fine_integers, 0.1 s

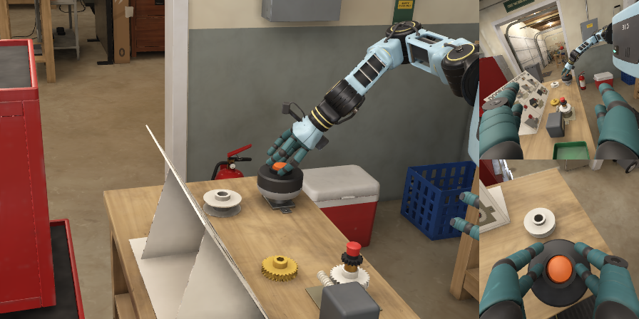R 465 -370 112, 61 -18 -77, -29 -96 0, 43, tips 19 -30 131, 19 30 131, -19 33 131, -19 -33 131. L 348 306 318, 20 -98 -7, -95 -17 -27, 112, tips 19 66 131, 19 -66 131, -19 -66 131, -19 66 131. Base. Camera 876 970 718, -21 -89 -40, -98 21 5
46491,-36962,11175,28352,-4136,10204,4340,1857,-2967,13134,1857,2993,13111,-1857,3251,13127,-1857,-3253,13123,34821,30573,31823,12843,-13818,15038,11170,1858,6611,13103,1857,-6615,13101,-1857,-6615,13100,-1857,6615,13100,0,0,0

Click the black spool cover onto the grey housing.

46461,-37005,10749,28358,-4151,10204,4374,1857,-2959,13127,1857,2968,13069,-1857,-144,12028,-1857,146,12024,34842,30576,31816,12850,-13806,15026,11170,1858,6612,13103,1857,-6616,13100,-1857,-6616,13100,-1857,6616,13100,-21,-19,-1
